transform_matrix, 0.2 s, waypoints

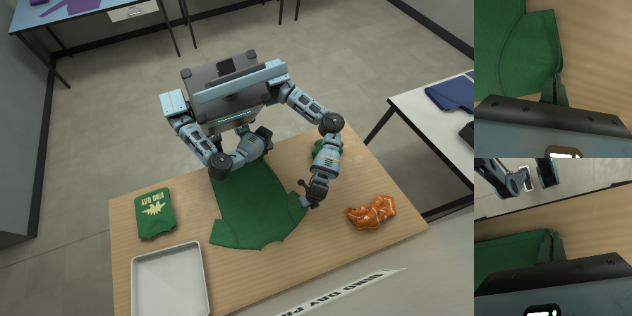R 241 114 14, -1 -4 -100, 0 100 -4, 4. L 599 214 15, 0 -4 -100, 0 100 -4, 3. Base. Camera 821 -157 1131, -48 10 -87, 33 94 -7
right matrix: -1.000 0.000 -0.006 0.241 0.001 0.999 -0.037 0.114 0.006 -0.037 -0.999 0.014; gripper: 0.004
left matrix: -1.000 0.000 0.000 0.599 0.000 0.999 -0.038 0.214 0.000 -0.038 -0.999 0.015; gripper: 0.003
base: 0.000 0.000 0.000

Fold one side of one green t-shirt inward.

right matrix: -1.000 0.000 -0.008 0.241 0.000 1.000 -0.014 0.113 0.008 -0.014 -1.000 0.020; gripper: 0.006
left matrix: -1.000 0.001 0.012 0.599 0.001 1.000 -0.019 0.211 -0.012 -0.019 -1.000 0.032; gripper: 0.006
